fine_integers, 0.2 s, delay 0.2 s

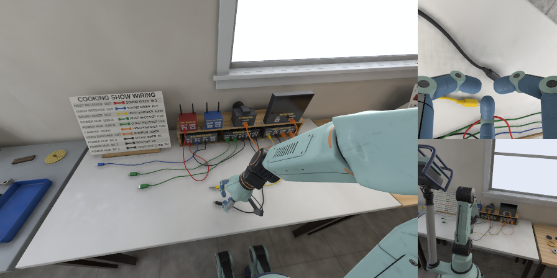R 267 103 38, 3 38 -93, 7 92 38, 17, tips 0 -17 133, 14 8 132, -14 8 132. Base. Head -8 45. Camera 61 199 596, 70 -10 -71, -14 -99 0
26697,10298,3850,1249,30617,5998,1742,0,-1665,13284,1447,848,13242,-1442,843,13246,0,0,0,-1394,7863

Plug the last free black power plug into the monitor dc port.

26471,10754,2115,634,30636,6283,1761,0,-1697,13276,1478,900,13260,-1470,869,13265,3,1,0,-1394,7878
